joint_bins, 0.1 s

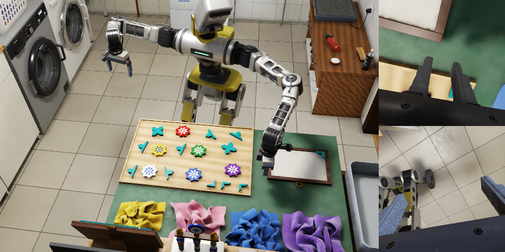R joints 117 94 -93 127 -76 111 -144, 280 -380 194, 0 0 -100, 0 -100 0, 110. L joints 103 59 -114 65 101 -82 113, 502 466 80, 0 0 -100, 95 31 0, 28. Torso joints 364. Base. Camera 1533 637 1413, -62 -31 -72, -42 91 -3

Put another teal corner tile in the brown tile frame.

128 128 128 128 128 128 128 255 123 115 130 117 129 129 133 65 128 128 128 128
